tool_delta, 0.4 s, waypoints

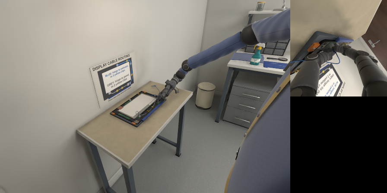R 76 602 947, -69 42 -59, 31 -57 -76, 45, tips 0 -19 181, 15 -4 168, -15 102 174. Base. Camera 1468, -3 52 85, 100 5 0

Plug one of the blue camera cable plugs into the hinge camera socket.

R501499501501501500485t500505498i500492496m500500500 B500500500
